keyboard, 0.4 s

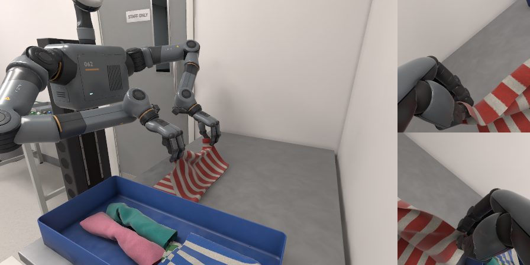R -79 307 662, 16 98 -8, 87 -18 -47, 0, tips 17 46 121, 24 56 124, 6 55 124, -13 52 121. L 49 338 859, 15 99 -8, -87 17 47, 0, tips 15 -43 122, 24 -53 124, 6 -54 125, -13 -48 121. Base. Camera 1260, 0 32 95, 100 0 0

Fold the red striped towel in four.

R> a36 f34 w20 k2 l4 L> a28 f24 w16 k3 l5
